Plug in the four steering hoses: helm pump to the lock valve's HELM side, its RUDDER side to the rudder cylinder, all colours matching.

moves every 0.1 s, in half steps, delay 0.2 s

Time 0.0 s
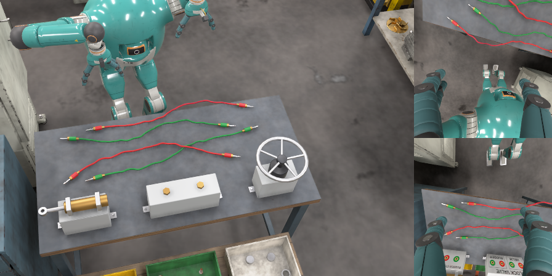C556 R417853555500600500590500543126t500425646i512574647m488574647e348817568 L506826598500600501409500458126t500575645i512426647m488426647e539804655

hold
R501492502e502508490 L499492503
R499476503e508512477 L498476505e495476509
R497458503497500499500e511506474 L498458505497500499500e493458509
R497446503e514496477 L497446503e492452508
R499444503e520490481 L499444503e490452502
R501450502e517482488 L500450500500500500500e490454502
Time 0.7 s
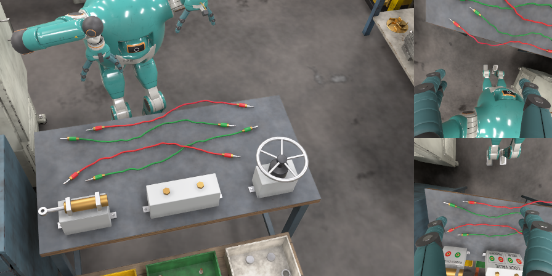C556 R417846556500600499590500543126t500425646i512574647m488574647e350819564 L506819599500600500409500458126t500575645i512426647m488426647e538799656

R502464499e509472501 L501462497e494460502
R502480495503500501500e499468509 L502480495e496464506
R503500492 L504500489503500501500e500482500
R502510495503500501500 L503508492
hold
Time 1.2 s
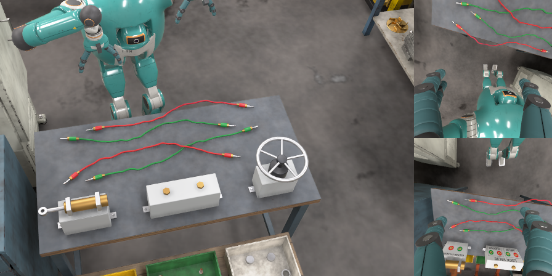C556 R417836556500600500590500543126t500425646i512574647m488574647e352813563 L506808599500600500409500458126t500575645i512426647m488426647e535787657

hold
hold
R498498501t500504500i500496500m500496500 L492506497500502504500t500496500i500504500m500504500
R499502498500502500500t500512500i500488500m500488500 L486520488501502513500t500488500i500512500m500512500
R498506496498504501500e492494506 L477532482500502520500t500488500i500512500m500512500
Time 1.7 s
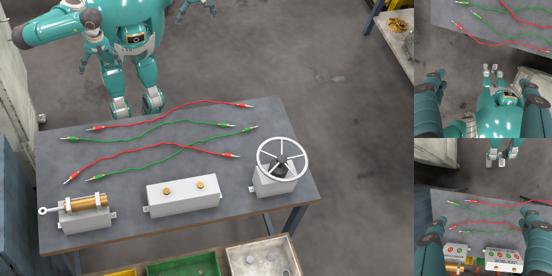C556 R417837555500600501590500543126t500425646i512573647m488573647e352812563 L506810598500600501409500458126t500575645i512426647m488426647e536786656

R498510494498506501500t500510499i500490499m500490499e489490509 L470538480500502526500t500490500i500511500m500511500
R496510495499508498500t500507500i500489500m500489500e488494507 L457542477501500537500t500493500i500511500m500511500
R496516495499508498500t500506500i500489500m500489500e487500506 L447550473500498546500t500495500i500511500m500511500
R496516491497510499500t500506500i500488500m500488500e486496508 L438542472501494554500t500495500i500511500m500511500
R494522492498512501500t500506500i500489500m500489500e487500506 L436538473504490559500t500494500i500511500m500511500
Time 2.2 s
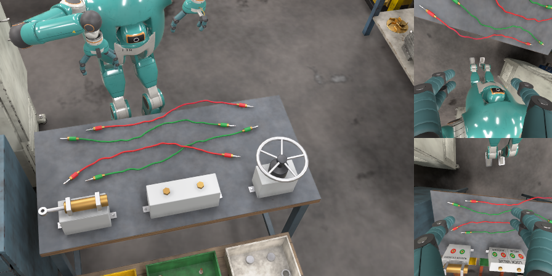C556 R417840554500600500592500538098t500441646i512556647m488556647e350811564 L497820592475597501412477459097t500559646i512445647m488445647e540792654

R494520492497512499500t500507500i500488500m500488500e486506504 L437522475504486561500t500492500i500511500m500511500
R492520491497512499500t500508500i500488500m500488500e485506504 L440506476506482560500t500491500i500511500m500511500
R492524491499512498500t500509500i500488500m500488500e488506503 L450498474509478561500t500491500i500512500m500512500
R494518492497510499500t500509500i500488500m500488500e488504503 L458480472509474561500t500491500i500512500m500512500
R494522492497510499500t500509500i500489500m500489500 L470476470513472560500t500491500i500512500m500512500
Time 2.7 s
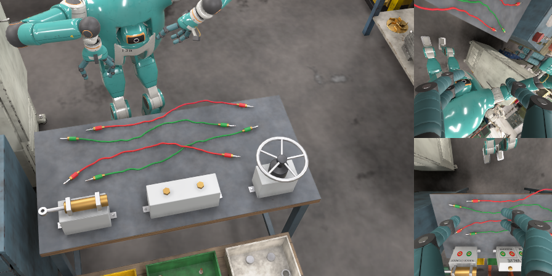C556 R415846552500600498596500528070t500451646i512538647m488538647e347812566 L479826585428570499441439447070t500548646i512461647m488461647e548805652

R494524492500512500500t500509500i500495500m500495500 L481472465515472556500t500492500i500506500m500506500
R493522490500512500500t500512500i500496500m500496500 L494468461517470556500t500489500i500505500m500505500
R493522490497512499500t500512500 L504462459519468555500t500488500
R493522490497512499500t500503499i500495499m500495499 L514462457520468552500t500496499i500505499m500505499
R494520492497512499500t500512496i500488497m500488497 L523464453519468550500t500487496i500511497m500511497
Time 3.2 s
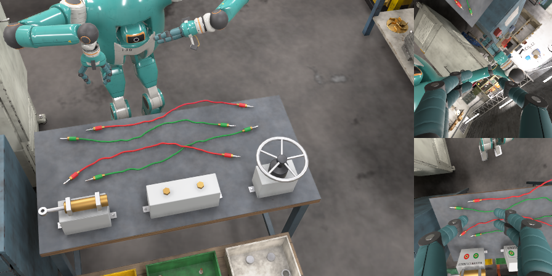C556 R413852549501600497598500518043t500467646i512527647m488527647e344814566 L473817575405525481496430429043t500534646i512474647m488474647e554816654

R494520492497512499500t500504499i500498499m500498499 L535470450524466551500t500496499i500502499m500502499
R493522490497512499500t500512497i500494498m500494498 L545472448526466550500t500489497i500505498m500505498e513526516
R493522490499512498500t500498502i500506502m500506502 L553478447527466547500t500502501i500494501m500494501
R494522492500512500500 L558486447528466545500t500503502
R493522490498510501500 L565494448529464546500
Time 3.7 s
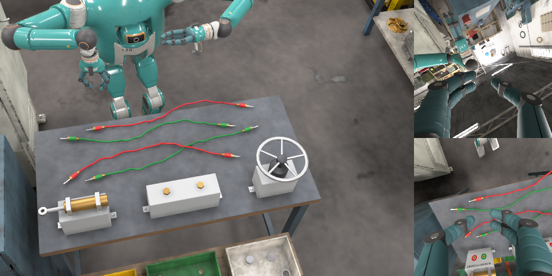C556 R412858547501600494600499507023t500479643i512519645m488519645e341816567 L482808561412488453547457423024t500522643i512481645m488481645e558824658

R493522490497510499500 L571504448531464548500t500502501
R494520492497512499500i500501500m500501500 L576514450532466545500
R494522492497512499500 L580522453534466544500
R494522492499512498500 L580534457535464541500
R493522490499512498500 L579542462535466541500
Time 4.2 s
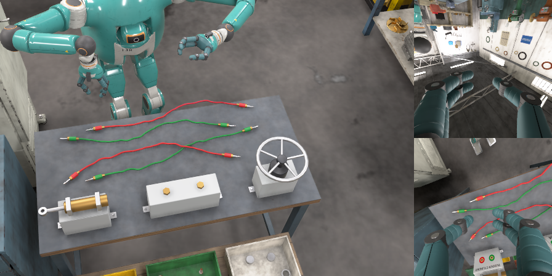C556 R410863544501600493600499496034t500474646i512525647m488525647e339818567 L501808546441475423579506438034t500526646i512475646m488475646e561834660

R493522490498512501500 L580552468537466541500
R493522490498512501500 L579560475538466538500
R494520492497512499500 L574568484538466538500
R494522492497510499500 L572574491540466537500
R494522492499510498500 L565582500541466535500
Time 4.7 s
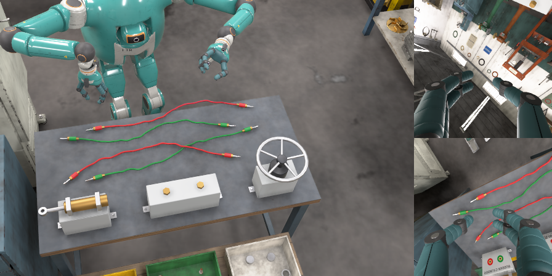C556 R409869542501600491599498485034t500474646i512525647m488525647e338820567 L524822537476491403581552475034t500526646i512475646m488475646e562849660

R494522492499512498500 L561588506543466534500
R493522490497512499500 L555592516545466533500
R493522490498512501500 L549594527546466532500
R494522492498512501500 L540596542548468530500
R494522492497512499500 L533596551549468529500
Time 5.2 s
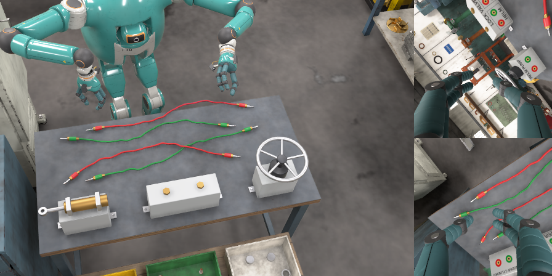C556 R407875539501599490597497474034t500474646i512525647m488525647e336822568 L541846539505527404560576525034t500526646i512475646m488475646e562854662

R494522492499510498500 L525590559550468526500
R492522491499510498500 L518586566550470524500
R493522490497512499500 L511580576551472524500
R494522492497512499500 L504574585555474522500
R494522492498512501500 L500562591554476518500
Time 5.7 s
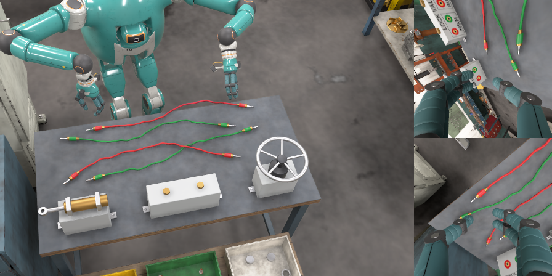C556 R405882537500599488593496464034t500474646i512525647m488525647e335824568 L548872555517569430527565571034t500526646i512475646m488475646e563852664

R493522490498512501500 L496552593552476515500
R494520492497510499500 L493540590550480511500
R494516492499510498500 L491528585546484511500
R495512493500508500500 L491518571538488508500
R498510496500506500500 L494512557530490504500
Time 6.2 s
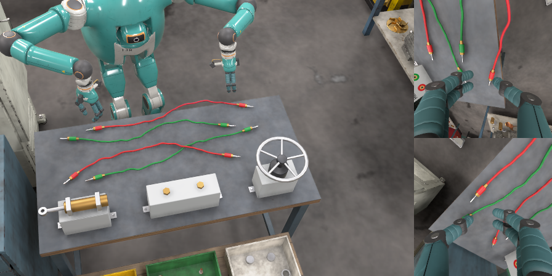C556 R404887534499599487589495455034t500474646i512525647m488525647e334826567 L547887581516595474502526596034t500526646i512475646m488475646e563850664

R499508498 L497506538521494504500
R499506498497502499500 L499502522512498503500
L499500509
R500500500500500500500 L499500503502500499500
hold
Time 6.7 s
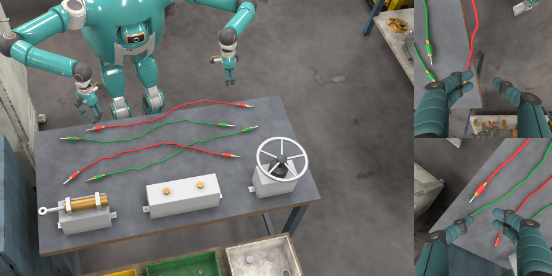C556 R403889533499599486587494451034t500474646i512525647m488525647e334827567 L546890593512599495495506600034t500526646i512475646m488475646e563849664

hold
L500500500 B501500500
B507499497
B518498492
B532496486
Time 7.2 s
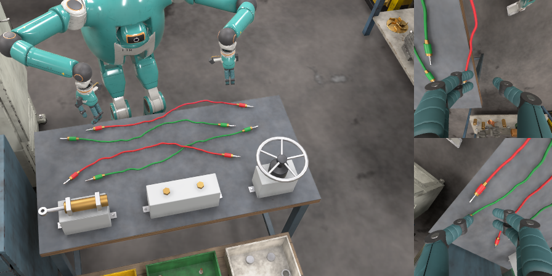C556 R403889533499599486587494451034t500474646i512525647m488525647e334827567 L546890593513599495495506600034t500526646i512475646m488475646e563849664

B544494480
B553493476
B559492473
B562492472
B562492472
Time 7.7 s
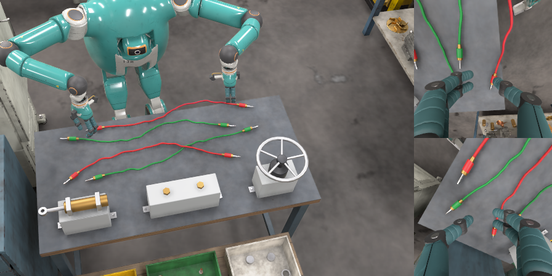C556 R400889514498599486583494445034t500474646i512525647m488525647e334827555 L547890564513599494502506600034t500526646i512475646m488475646e568849639

B559492474
B552493477
R497498503 B544494480
B534495484
B521497490
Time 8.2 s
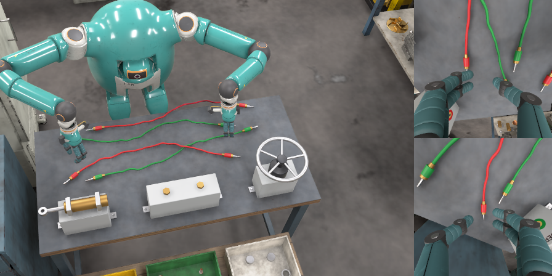C556 R394890486497599487578494437034t500474646i512525647m488525647e332827533 L545890522512599493512505599034t500526646i512475646m488475646e573849593

B509499496
hold
hold
hold
hold
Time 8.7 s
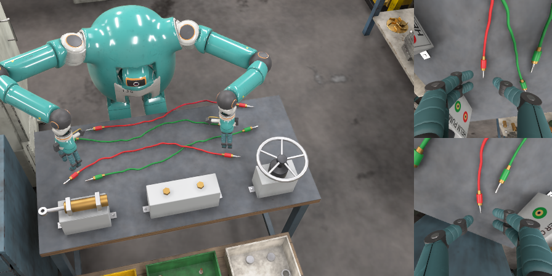C556 R391889480497599487576494435034t500474646i512525647m488525647e330827527 L543890512512599493514505599034t500526646i512475646m488475646e574849578

hold
hold
hold
R501516502 L499516498
R502538504 L500536496
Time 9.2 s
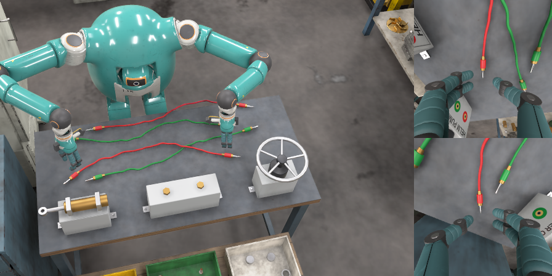C556 R391889480496599487576494435034t500474646i512525647m488525647e330827527 L543890512512599493514506599034t500526646i512475646m488475646e574849579

R503560507503502501500 L499560494501498502500
R502574510 L501572493
R503576507503500501500 L499574494501498502500
R502566506 L500566496
R501548502 L499548498
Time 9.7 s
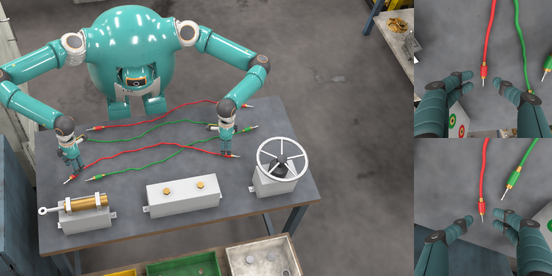C556 R392903482496599488576495435034t500474646i512525647m488525647e331831525 L543903511511599493513505599034t500526646i512475646m488475646e574854579

R499532503 L500532500
R498520501 L500518500
R500510500 L500510500
R500504500
hold
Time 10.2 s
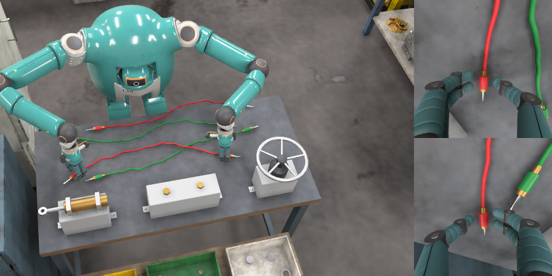C556 R392913483496599488576496435034t500474646i512525647m488525647e331836524 L543913510510599493512505599034t500526646i512475646m488475646e573860579

L500500500
hold
Rt500504500i500495500m500495500 Lt500495500i500503501m500503501
R501500502t500505500i500494500m500494500 L501500502i500504501m500504501
R501502502t500505500i500494500m500494500 L501502502t500495500i500505500m500505500
R501504502t500505500i500494500m500494500 L501504502500498500500t500495500i500506500m500506500
R501508502t500505500i500494500m500494500 L499506503t500495500i500506500m500506500
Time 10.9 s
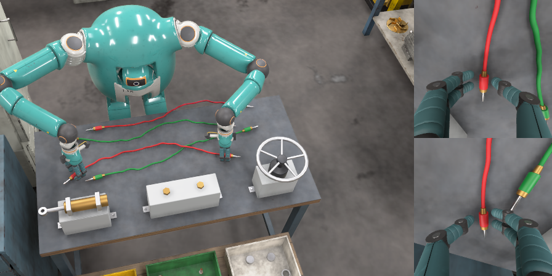C556 R392913483496599488576496435028t500477646i512522647m488522647e331836523 L543913510511599493512505599029t500523646i512477647m488477647e573860579

R501508502t500505500i500494500m500494500 L498506501t500495500i500505500m500505500
R500508500t500505500i500494500m500494500 L500508500t500495500i500506500m500506500
R500508500t500505500i500494500m500499500 L500508500t500495500i500506500m500506500
R500510500t500501499i500499499m500498499 L500508500t500500499i500506500m500501500
Rt500513494i500490495m500489495 L500510500t500498499i500501499m500502499
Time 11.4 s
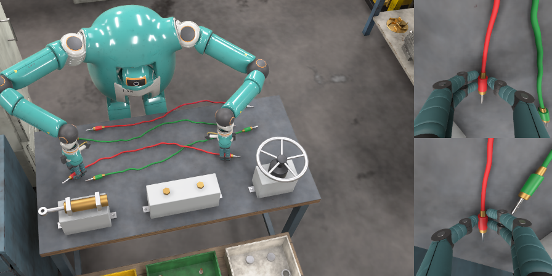C556 R392915483496599488576496435013t500484646i512513647m488514647e331837523 L543915511511599493512505599014t500516646i512485647m488484647e573860580

Rt500524488i500481491m500479491 Lt500486494i500510495m500511495
Rt500532481i500475487m500473487 Lt500474487i500518491m500521491
Lt500467481i500525488m500527487
Li500525487
hold
